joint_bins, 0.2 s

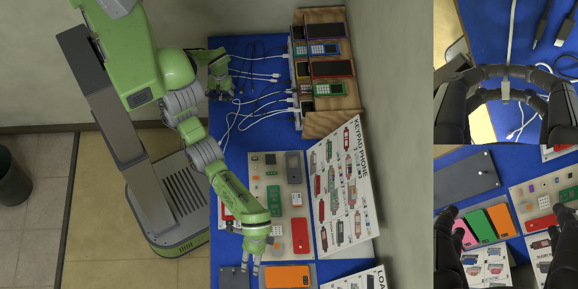R joints 88 -18 78 56 65 -154 -68, 97 -601 1007, 0 0 -100, 70 71 0, 126, tips 18 -74 147, 18 74 147, -18 74 147, -18 -74 147. L joints -33 -41 55 81 140 118 -42, 311 51 834, 0 1 -100, 82 -58 -1, 0, tips 18 8 131, 18 -5 132, -18 -11 130, -18 11 129. Torso joints 790. Base. Camera -124 -968 2527, 17 44 -88, 88 -47 -6

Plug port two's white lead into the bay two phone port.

128 128 128 128 128 128 128 255 128 128 128 128 128 128 128 128 128 128 128 128 119 130 118 128 135 114 139 0 128 128 128 128 128 128 128 128 128 128 128 128 128 128 128 128
